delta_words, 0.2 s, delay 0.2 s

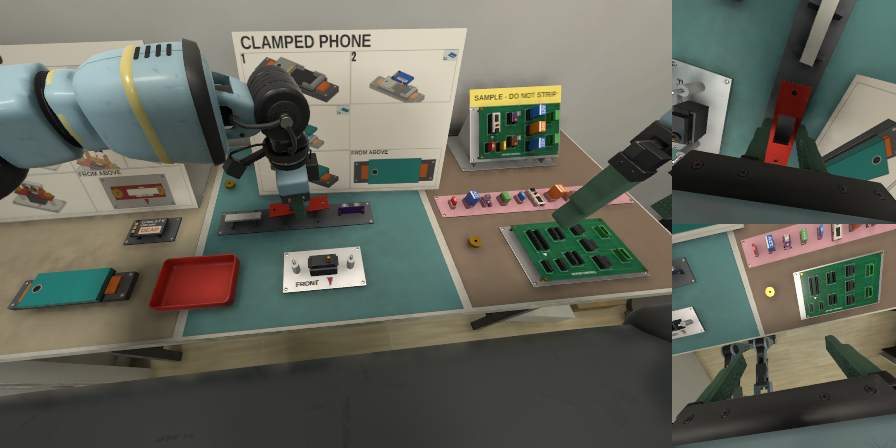R 306 198 151, 0 100 0, 99 0 10, 110. L -75 372 297, 0 100 -1, -20 1 98, 33. Base. Camera 416, 0 83 56, 100 0 0

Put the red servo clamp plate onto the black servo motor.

R right 0 L right 30 up 36 near 69 cw 4 close 32 B500500500
